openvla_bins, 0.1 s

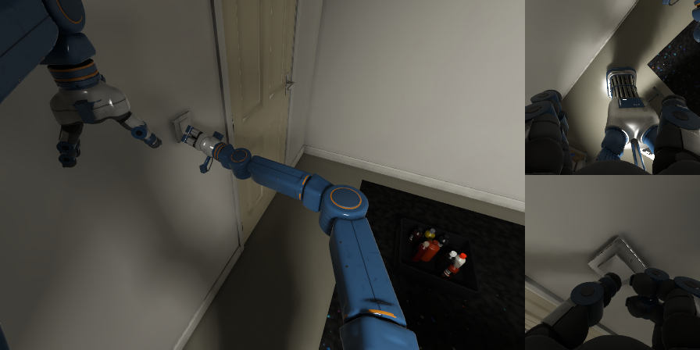R -224 -127 802, -75 -43 50, -46 -18 -87, 6, tips 0 -1 114, 15 28 95, -15 27 96. L -282 -55 444, 0 75 66, 95 -21 24, 115, tips 0 72 116, 15 -71 117, -15 -71 117. Camera 1609, 0 -75 -66

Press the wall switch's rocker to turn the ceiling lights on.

127 127 129 128 128 128 14 128 128 128 128 128 128 128 128 128 128 128 128 128 128 128 255 128 128 128 128 128 128 128 128 128
